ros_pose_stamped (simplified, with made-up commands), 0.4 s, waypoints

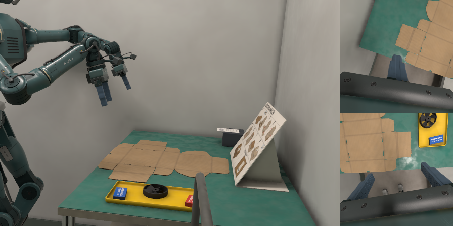R 534 -276 1038, 30 -3 -95, -7 -100 1, 110. L 605 198 1035, 43 -4 -90, -9 -100 0, 0. Base. Camera 636 -1582 1251, 10 98 -19, 99 -9 6
right_pose: {position: {x: 0.5335, y: -0.2763, z: 1.0382}, orientation: {x: 0.988, y: -0.032, z: 0.151, w: 0.009}}
right_gripper: {position: 0.1100}
left_pose: {position: {x: 0.6046, y: 0.1977, z: 1.0348}, orientation: {x: 0.974, y: -0.042, z: 0.222, w: 0.009}}
left_gripper: {position: 0.0000}
base: {forward: 0.0000, left: 0.0000, turn_left: 0.000}

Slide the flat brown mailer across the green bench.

right_pose: {position: {x: 0.5338, y: -0.2765, z: 1.0381}, orientation: {x: 0.988, y: -0.032, z: 0.151, w: 0.008}}
left_pose: {position: {x: 0.6049, y: 0.1976, z: 1.0348}, orientation: {x: 0.974, y: -0.042, z: 0.221, w: 0.009}}
base: {forward: 0.0159, left: -0.0484, turn_left: 0.063}
